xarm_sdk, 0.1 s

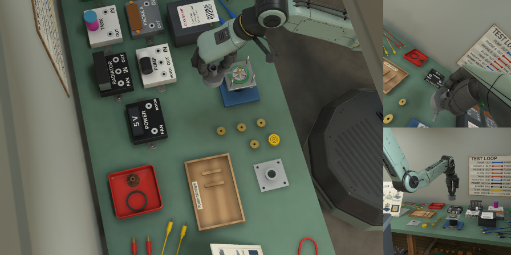R 621 -347 220, 1 0 -100, 92 -39 1, 12, tips 19 42 148, 31 72 149, 7 73 150, -14 52 67. Base. Camera 1046 186 1591, -20 -29 -94, -84 54 1
arm.set_servo_cartesian([621.3, -346.9, 220.5, 179.5, -0.2, 67.1])
arm.set_gripper_position(87)
arm.move_thumb(19.1, 41.7, 148.2)
arm.move_index(30.8, 72.5, 149.4)
arm.move_middle(7.4, 72.5, 149.5)
arm.move_ring(-14.2, 51.6, 67.3)
base.move(0.0, 0.0, 0.0)

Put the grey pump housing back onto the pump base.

arm.set_servo_cartesian([572.4, -349.1, 219.7, 180.1, -0.2, 67.7])
arm.set_gripper_position(0)
arm.move_thumb(20.1, 58.4, 142.9)
arm.move_index(29.8, 65.4, 147.4)
arm.move_middle(7.7, 64.0, 146.1)
arm.move_ring(-14.2, 51.6, 67.2)
